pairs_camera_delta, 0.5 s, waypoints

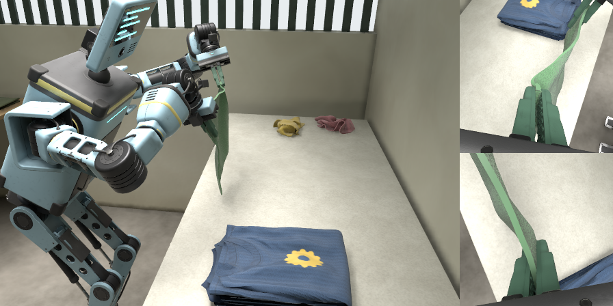R -53 -62 1237, 43 64 63, 89 -18 -43, 3. L -33 -244 1381, 27 92 -28, -96 28 2, 5. Base. Camera 1540, 0 -91 -41

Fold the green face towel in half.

R: position x=-7 y=-30 z=-37 rotation rx=-12.1 ry=-3.8 rz=+1.8 grip=-3 | L: position x=+0 y=+18 z=+12 rotation rx=-3.6 ry=-0.4 rz=+0.5 grip=-5 | base forward=+0 left=+0 turn_left=+0.0
